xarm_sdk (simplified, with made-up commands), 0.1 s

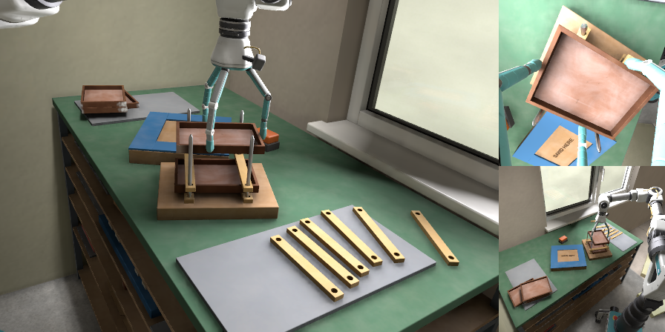R 407 -466 951, 0 0 -100, -50 86 0, 145, tips 0 -75 200, 69 41 200, -71 42 200. Base. Camera -366 -798 1290, 85 30 -44, 37 -92 8
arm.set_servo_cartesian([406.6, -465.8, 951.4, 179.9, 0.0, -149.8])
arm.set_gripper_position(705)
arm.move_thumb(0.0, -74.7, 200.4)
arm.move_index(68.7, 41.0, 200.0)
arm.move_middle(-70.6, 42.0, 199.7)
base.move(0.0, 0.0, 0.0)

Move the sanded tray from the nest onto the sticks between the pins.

arm.set_servo_cartesian([406.2, -465.2, 905.8, 179.9, 0.0, -149.8])
arm.set_gripper_position(632)
arm.move_thumb(0.0, -70.1, 201.6)
arm.move_index(44.9, 35.9, 202.1)
arm.move_middle(-46.9, 35.2, 202.7)
base.move(0.1, 0.0, 0.0)
